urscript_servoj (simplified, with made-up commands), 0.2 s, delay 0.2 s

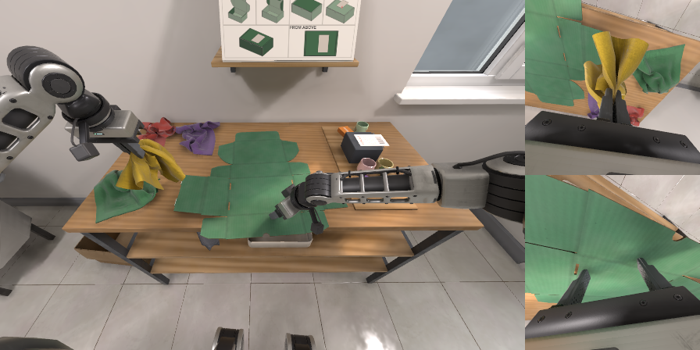R joints 74 29 -110 99 51 -45 44, 453 -40 18, 32 31 -90, -69 72 0, 84. L joints 42 61 -26 114 65 -103 38, 447 341 233, 31 3 -95, -8 100 0, 3. Torso joints 435. Base. Head 4 47. Camera 119 6 528, 68 5 -73, 7 -100 0
right: servoj([1.2980, 0.5111, -1.9221, 1.7266, 0.8845, -0.7793, 0.7713])
right: rq_move(59)
left: servoj([0.7348, 1.0627, -0.4466, 1.9869, 1.1339, -1.7913, 0.6584])
left: rq_move(249)
set_torso([0.435])
set_base([0.000, 0.000, 0.0000])
set_head([0.0694, 0.8201])

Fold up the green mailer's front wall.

right: servoj([1.2837, 0.5173, -1.9282, 1.7481, 0.8658, -0.7990, 0.7990])
right: rq_move(58)
left: servoj([0.7371, 1.0612, -0.4476, 1.9865, 1.1331, -1.7934, 0.6588])
left: rq_move(255)
set_base([0.000, 0.000, -0.0002])
set_head([0.0700, 0.8180])
